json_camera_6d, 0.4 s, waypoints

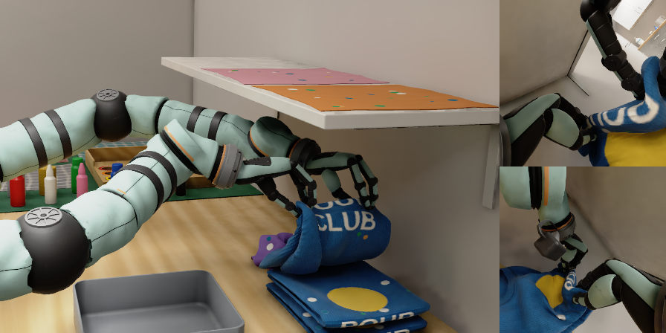R 75 62 1038, 55 80 24, 83 -55 -5, 2, tips 11 34 105, 17 47 106, 2 49 105. L 180 58 1077, 53 83 -17, -66 53 54, 3, tips 15 -26 105, 19 -41 105, 3 -40 105. Base. Camera 1232, 3 -97 -23
{"right": {"position": [0.075, 0.062, 1.038], "rotation": [-0.090, -0.230, 0.969, 0.831, -0.553, -0.054], "gripper": 0.002, "thumb": [0.011, 0.034, 0.105], "index": [0.017, 0.047, 0.106], "middle": [0.002, 0.049, 0.105]}, "left": {"position": [0.180, 0.058, 1.077], "rotation": [-0.538, 0.171, -0.826, -0.655, 0.532, 0.537], "gripper": 0.003, "thumb": [0.015, -0.026, 0.105], "index": [0.019, -0.041, 0.105], "middle": [0.003, -0.040, 0.105]}, "base": [0.000, 0.000, 0.000]}

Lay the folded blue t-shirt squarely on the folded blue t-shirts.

{"right": {"position": [0.092, 0.108, 1.002], "rotation": [-0.040, -0.230, 0.972, 0.917, -0.394, -0.055], "gripper": 0.000, "thumb": [0.018, 0.067, 0.086], "index": [0.016, 0.023, 0.094], "middle": [0.004, 0.038, 0.099]}, "left": {"position": [0.199, 0.102, 1.041], "rotation": [-0.548, 0.177, -0.818, -0.726, 0.385, 0.570], "gripper": 0.000, "thumb": [0.018, -0.061, 0.087], "index": [0.014, -0.017, 0.092], "middle": [0.005, -0.029, 0.099]}, "base": [0.000, 0.000, 0.000]}
